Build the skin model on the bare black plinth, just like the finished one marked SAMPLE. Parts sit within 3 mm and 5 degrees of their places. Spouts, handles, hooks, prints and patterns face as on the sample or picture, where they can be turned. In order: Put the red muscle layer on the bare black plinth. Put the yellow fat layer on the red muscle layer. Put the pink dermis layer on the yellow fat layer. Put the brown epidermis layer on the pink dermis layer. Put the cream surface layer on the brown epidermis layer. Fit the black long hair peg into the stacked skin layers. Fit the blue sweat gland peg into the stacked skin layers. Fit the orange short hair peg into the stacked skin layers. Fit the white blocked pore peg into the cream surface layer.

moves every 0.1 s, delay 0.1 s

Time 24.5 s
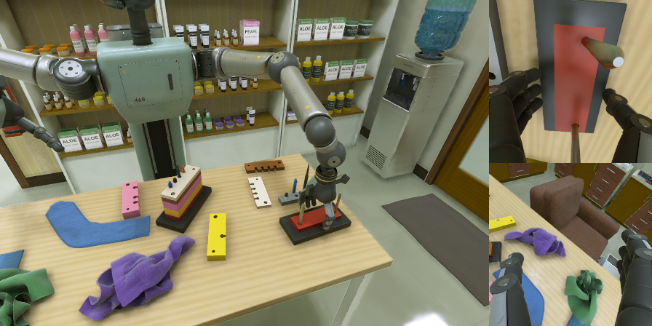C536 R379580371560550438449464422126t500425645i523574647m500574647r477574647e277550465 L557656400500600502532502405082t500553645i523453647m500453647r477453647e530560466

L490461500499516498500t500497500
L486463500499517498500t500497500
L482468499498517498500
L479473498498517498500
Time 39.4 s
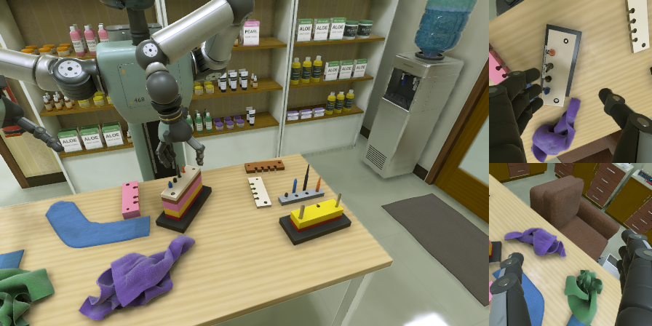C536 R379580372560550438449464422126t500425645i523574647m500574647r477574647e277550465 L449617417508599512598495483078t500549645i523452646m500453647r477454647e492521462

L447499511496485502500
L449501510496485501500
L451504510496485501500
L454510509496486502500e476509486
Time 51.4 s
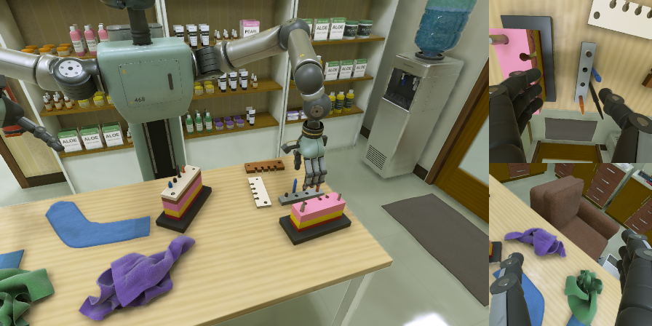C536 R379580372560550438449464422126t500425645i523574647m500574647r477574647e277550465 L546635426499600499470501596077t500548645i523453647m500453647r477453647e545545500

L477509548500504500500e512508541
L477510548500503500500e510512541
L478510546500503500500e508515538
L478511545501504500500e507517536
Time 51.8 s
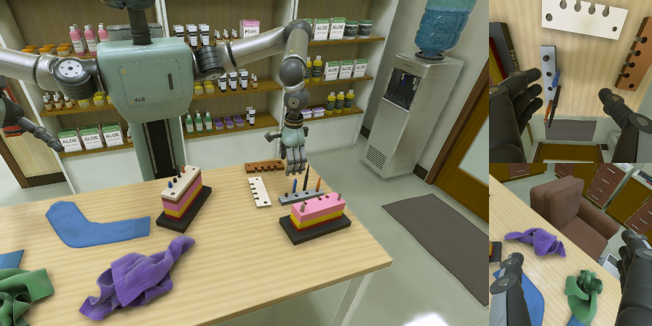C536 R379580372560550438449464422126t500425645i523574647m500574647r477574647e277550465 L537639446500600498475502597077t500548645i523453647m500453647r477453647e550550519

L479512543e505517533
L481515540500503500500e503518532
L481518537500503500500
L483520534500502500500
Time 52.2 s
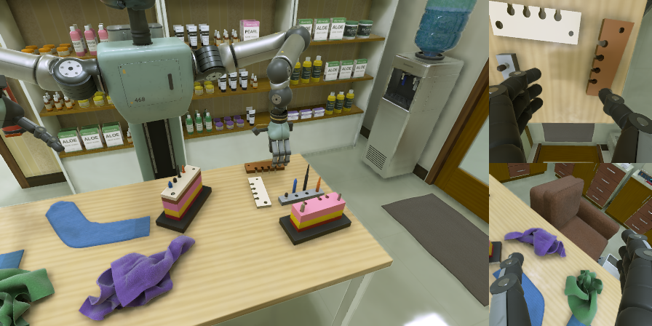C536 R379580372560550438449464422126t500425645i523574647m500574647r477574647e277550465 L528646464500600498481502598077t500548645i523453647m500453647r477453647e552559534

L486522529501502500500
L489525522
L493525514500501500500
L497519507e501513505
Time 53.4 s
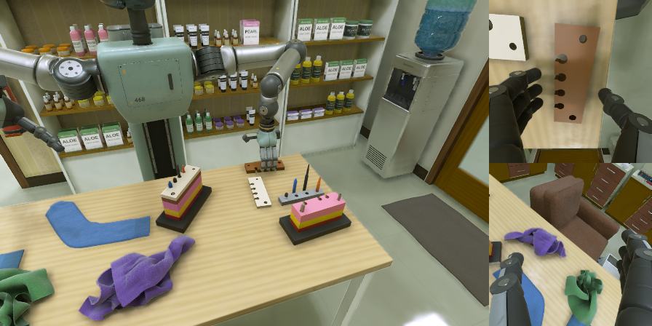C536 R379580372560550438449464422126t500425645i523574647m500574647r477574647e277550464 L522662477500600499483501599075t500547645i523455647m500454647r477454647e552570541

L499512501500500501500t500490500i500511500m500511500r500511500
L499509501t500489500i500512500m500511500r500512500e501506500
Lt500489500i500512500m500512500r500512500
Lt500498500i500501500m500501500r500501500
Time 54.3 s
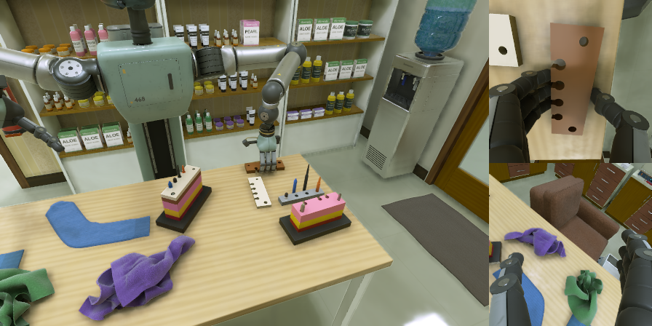C536 R379580372560550438449464422126t500425645i523574647m500574647r477574647e277550464 L522666477499600499484501599047t500533644i523469646m500468646r477468646e552572540

hold
hold
Lm500510498r500510498
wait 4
L500499500
hold
L499499500
hold
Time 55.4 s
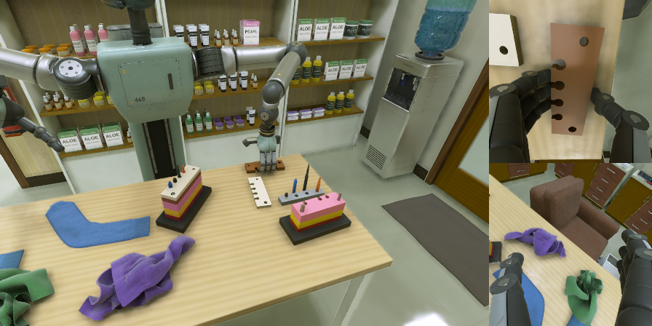C536 R379580372560550438449464422126t500425645i523574647m500574647r477574647e277550464 L522666477499600499484501599047t500533644i523469646m500469646r477469646e552572540

hold
L501490500500504500500
L503479498500508500500
L506469495500512500500
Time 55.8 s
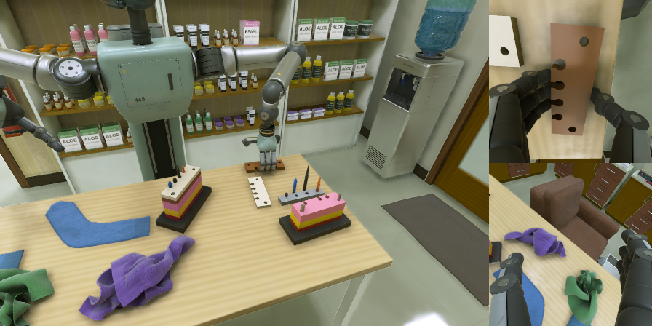C536 R379580372560550438449464422126t500425645i523574647m500574647r477574647e277550464 L522664476499600499488501599047t500533644i523469646m500469646r477469646e552571540

L508462493500516500500
L509462490500517500500e499480497
L509464488500517500500e498472493
L511467486500518500500e497471490
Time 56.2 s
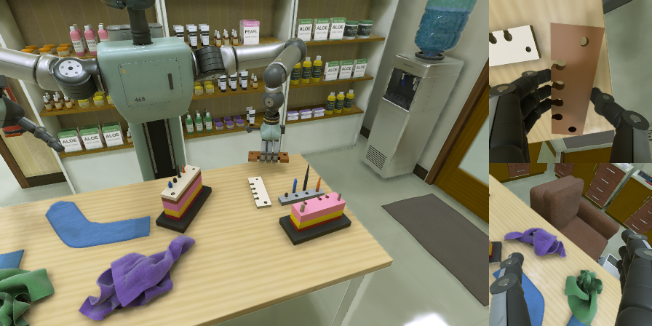C536 R379580372560550438449464422126t500425645i523574647m500574647r477574647e277550464 L526648472498600498511502599047t500533644i523469646m500469646r477469646e551564540

L512469484500518500500e497474488
L513471481500518500500e497476484
L514473479500519499500e496475482
L515476477500519499500
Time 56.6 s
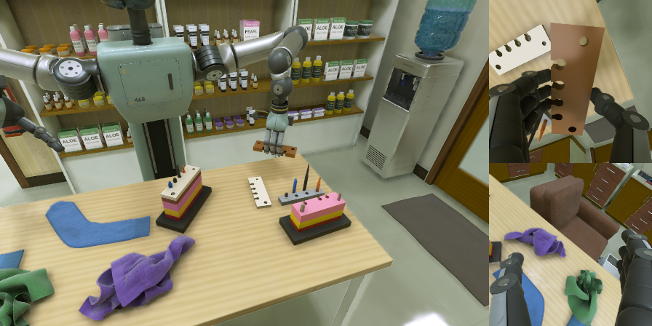C536 R379580372560550438449464422126t500425645i523574647m500574647r477574647e277550464 L531635464497600499538502592047t500533644i523469646m500469646r477469646e550552534

L515478477500518500500
L515479476500519500500
L514481475500519499500
L514483473500519499500
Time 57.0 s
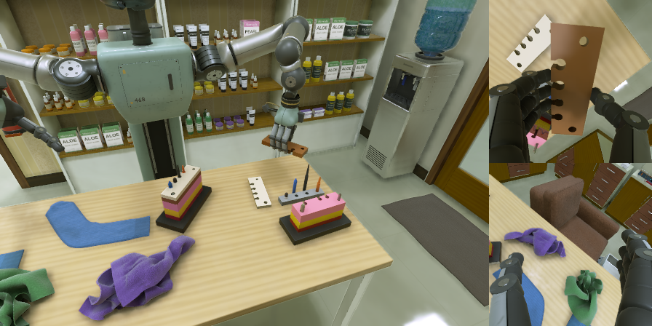C536 R379580372560550438449464422126t500425645i523574647m500574647r477574647e277550465 L538626453498600500563502577047t500533644i523469646m500469646r477469646e548544524

L514485474500518499500e491481473
L515486473500519499500
L514487473499519500500
L513488473499519500500
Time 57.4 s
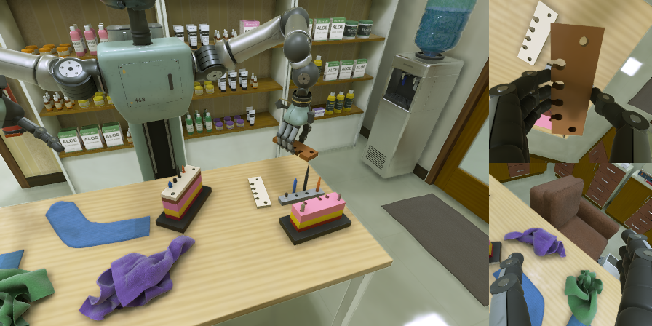C536 R379580372560550438449464422126t500425645i523574647m500574647r477574647e277550465 L544619441498600501583501556047t500533644i523469646m500469646r477469646e543537512

L513489473500518499500
L513490473500519499500
L512491474500519500500
L511490475500519500500e484491469
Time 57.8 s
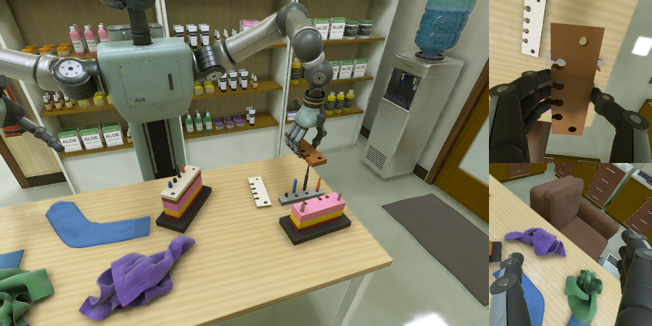C536 R379580372560550438449464422126t500425645i523574647m500574647r477574647e277550465 L550615428498600501595501531047t500533644i523469646m500469646r477469646e538533498

L510490476500519499500e482491469
L509490478500518499500e482495470
L508491479500518500500e482498470
L508491480500519500500
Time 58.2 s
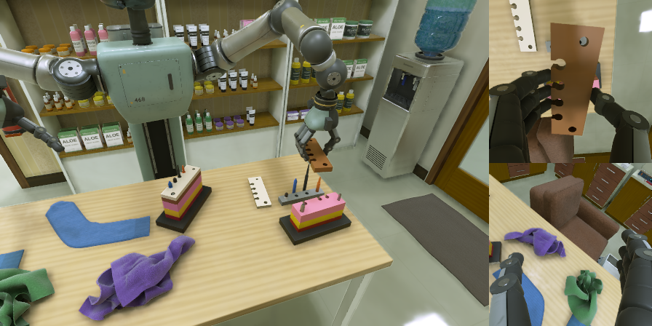C536 R379580372560550438449464422126t500425645i523574647m500574647r477574647e277550465 L554611417499600502600501503047t500533644i523469646m500469646r477469646e530530485

L507493481500519499500
L507495482500519499500
L506497485500519500500
L505498486499519500500
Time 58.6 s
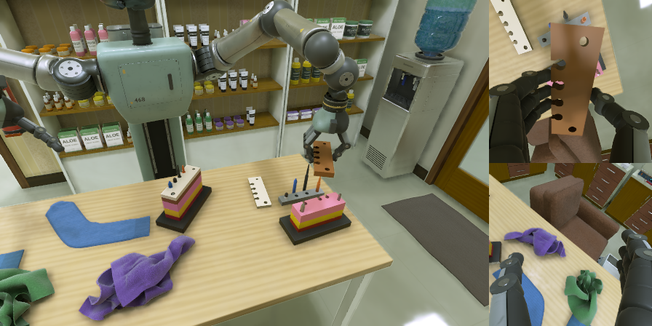C536 R379580372560550438449464422126t500425645i523574647m500574647r477574647e277550465 L557609408499600503597501474047t500533644i523469646m500469646r477469646e522532473

L504501488500518500500e490521473
L503503490500518500500e491523476
L501506491499519500500e494517483
L501508494500519499500e495513488
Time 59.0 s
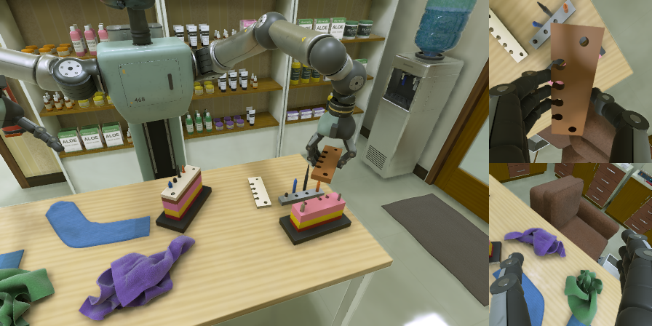C536 R379581371560550438449464422126t500425645i523574647m500574647r477574647e277550465 L559610402499600502586501448047t500533644i523469646m500469646r477469646e519540465

L500511495500519499500e495513487
L500513495500519500500e495515487
L501517496501519500500e496516488
L500521498500518500500e504508497
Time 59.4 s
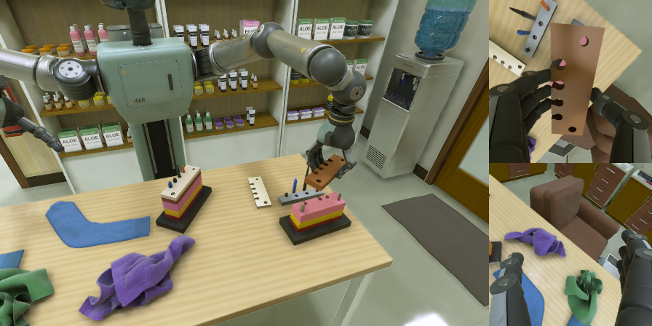C536 R379580372560550438449464422126t500425645i523574647m500574647r477574647e277550465 L559615399500600502567502426047t500533644i523469646m500469646r477469646e517545460

L498525500500518500500e510502507
L497527503500517500500e512502510
L497527504499515500500e513507507
L498522504499511501500
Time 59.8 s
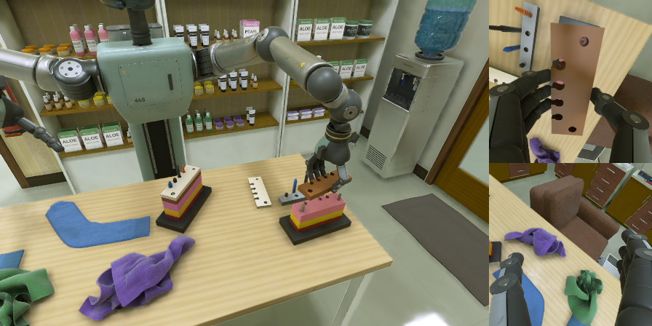C536 R379580372560550438449464422126t500425645i523574647m500574647r477574647e277550465 L558626399501600503545502411047t500533644i523469646m500469646r477469646e523547464

L498516504500507500500
L499508503500504500500
L499502502
hold
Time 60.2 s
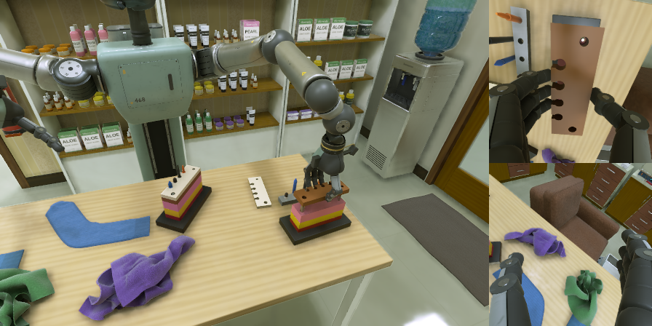C536 R379580371560550438449464422126t500425645i523574647m500574647r477574647e277550465 L558633400501600503536503407047t500533644i523469646m500469646r477469646e525548466

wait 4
L500499502
hold
hold
L500503501
L501507501
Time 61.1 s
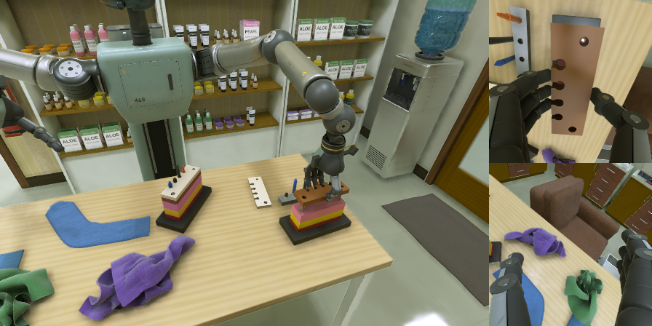C536 R379580372560550438449464422126t500425645i523574647m500574647r477574647e277550465 L558633400501600503536503407047t500533644i523469646m500469646r477469646e525549465

L501509501
L500508501
L500511502
L500513502499500500500
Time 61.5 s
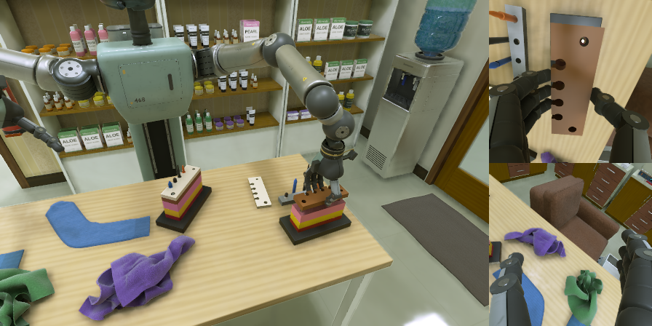C536 R379580371560550438449464422126t500425645i523574647m500574647r477574647e277550465 L558638400501600503536503407047t500533644i523469646m500469646r477469646e526551465

L500512502
L500509501
L500504501
hold
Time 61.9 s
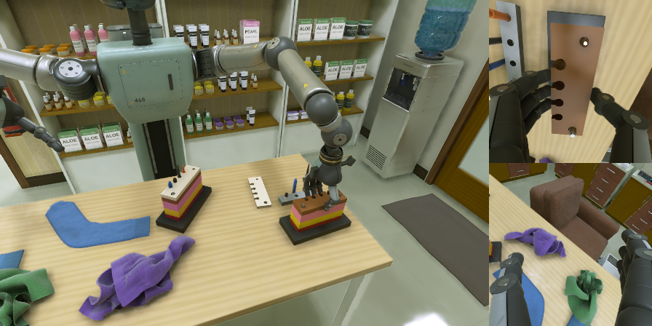C536 R379580372560550438449464422126t500425645i523574647m500574647r477574647e277550465 L558642400501600503536502407047t500533644i523469646m500469646r477469646e527553466

L499499502
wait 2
Lt500487498i500508499m500508499r500507499
Lt500496500i500503500m500503500r500503500
L500500501t500501500i500499500m500499500r500499500
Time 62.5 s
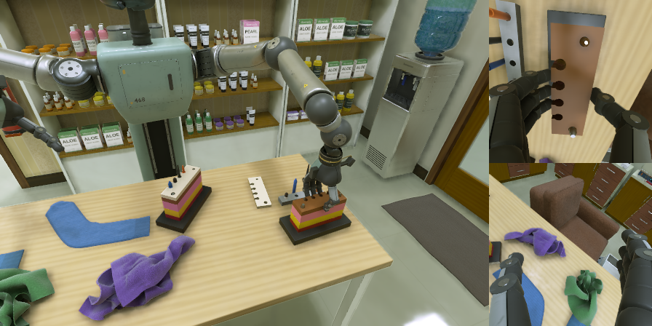C536 R379580372560550438449464422126t500425645i523574647m500574647r477574647e277550465 L558642400501600502536502407048t500534645i523469647m500469647r477468647e528553466

hold
Li500499500m500499500r500499500
Lt500500499i500499500m500499500r500499500
Lt500502500i500497500m500497500r500497500
Lt500507500i500493500m500493500r500493500
Lt500511500i500490500m500490500r500490500
Lt500512500i500488500m500488500r500488500
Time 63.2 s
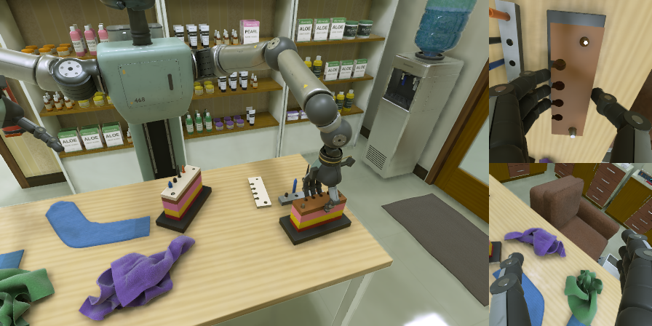C536 R379580371560550438449464422126t500425645i523574647m500574647r477574647e277550465 L558643400501600502536502407058t500539645i523463647m500463647r477463647e528553466

hold
Lt500505500
Lt500502500
hold
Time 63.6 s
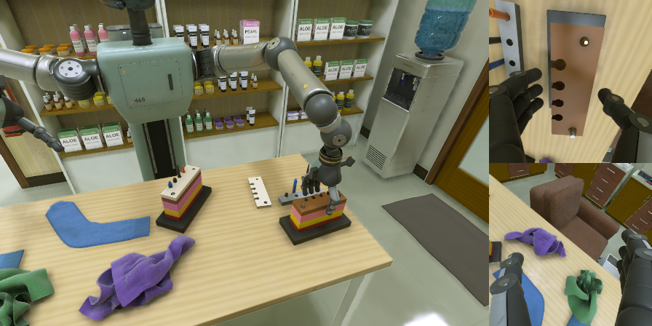C536 R379580372560550438449464422126t500425645i523574647m500574647r477574647e277550465 L558642400501600502536502407077t500548645i523453647m500453647r477453647e528553466

L500497502
L499491503500497500500
L496483505500493500500
L491480509500489500500
L485481514500486500500
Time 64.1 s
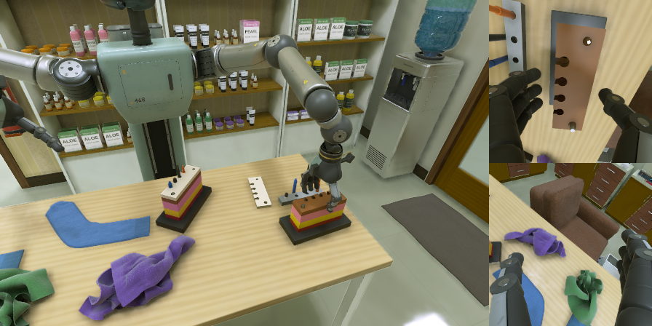C536 R379580371560550438449464422126t500425645i523574647m500574647r477574647e277550465 L557638401501600502543502410077t500548645i523453647m500453647r477453647e529549469

L481485518500483500500
L478489520500482500500
L477494521499483501500e513493524
L475497522499482501500e511490525
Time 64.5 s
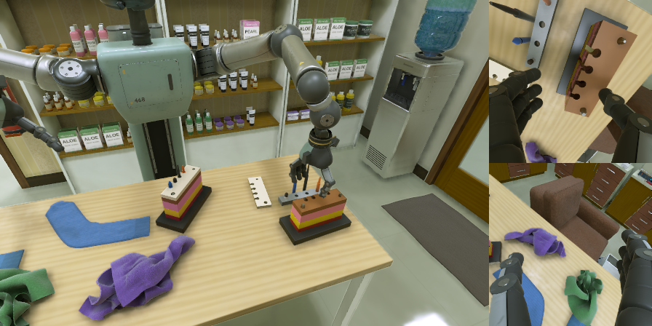C536 R379580372560550438449464422126t500425645i523574647m500574647r477574647e277550465 L548632408500600502564501423077t500548645i523453647m500453647r477453647e535545480

L475500523500482500500e510494522
L474502524500482500500e511501520
L474505524500482501500e511505519
L475505523500483501500e507500517
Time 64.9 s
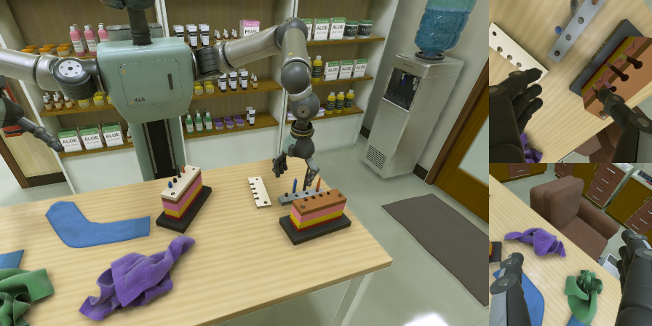C536 R379580372560550438449464422126t500425645i523574647m500574647r477574647e277550465 L537633418500600501583501444077t500548645i523453647m500453647r477453647e541544491

L475507522500483501500e504496515
L476510522500482501500e505501513
L476513521500482501500
L478515519500482500500
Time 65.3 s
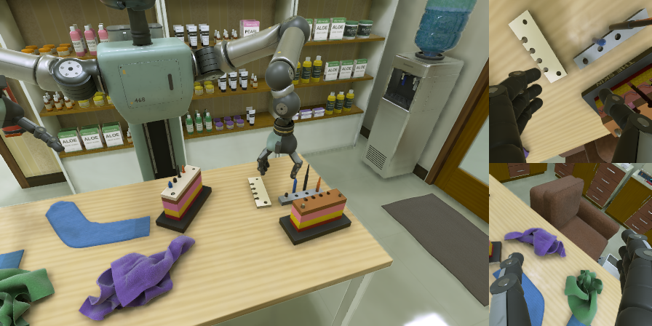C536 R379580372560550438449464422126t500425645i523574647m500574647r477574647e277550465 L526637428499600501595501468077t500548645i523453647m500453647r477453647e543545497

L480519518500482500500
L482522516499482501500
L485526514499483501500
L488529512500484501500
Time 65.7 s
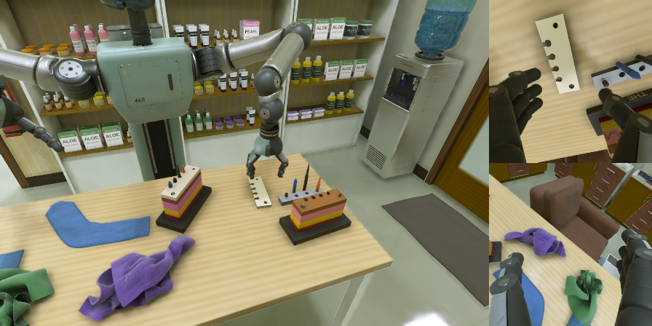C536 R379580372560550438449464422126t500425645i523574647m500574647r477574647e277550465 L517646435499600500600501494077t500548645i523453647m500453647r477453647e546551499

L492530508500486501500
L495528505500488500500
L497523504500491500500
L499517502500494500500
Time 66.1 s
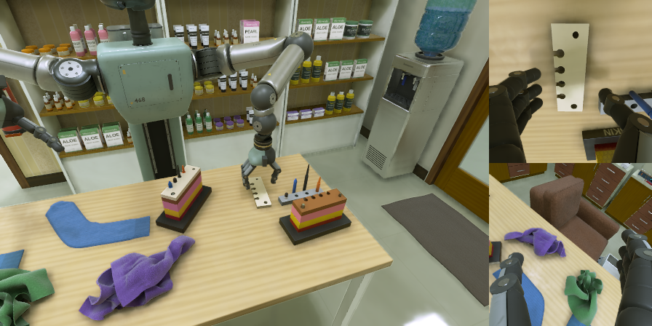C536 R379580372560550438449464422126t500425645i523574647m500574647r477574647e277550465 L514659438499600500599501514077t500548645i523453647m500453647r477453647e547557497

L500508501
hold
hold
hold
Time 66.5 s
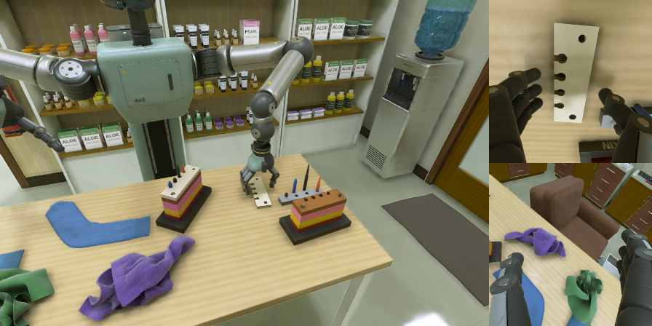C536 R379580372560550438449464422126t500425645i523574647m500574647r477574647e277550465 L514662438499600500598501518077t500548645i523453647m500453647r477453647e547559496

L500505501500500501500t500496500i500504500m500504500r500504500
L500510502t500492500i500507500m500507500r500507500
L500511502t500489500i500510500m500510500r500510500
L500508501t500488500i500511500m500511500r500511500
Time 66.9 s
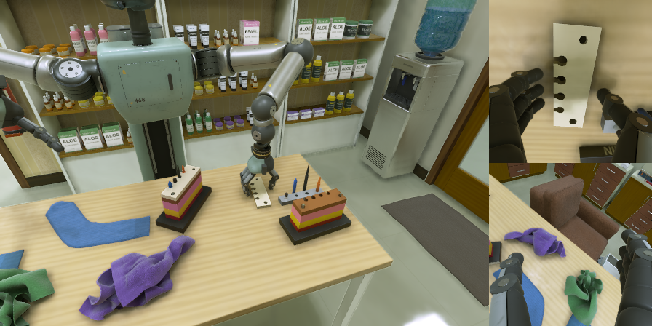C536 R379580372560550438449464422126t500425645i523574647m500574647r477574647e277550465 L514665439498600501598502518066t500543645i523459647m500459647r477459647e548561496

L500504501t500489500i500512500m500512500r500512500
L500501501t500489500i500512500m500512500r500512500
Lt500496500i500502500m500502500r500502500
Lt500490498i500503499m500503499r500503499
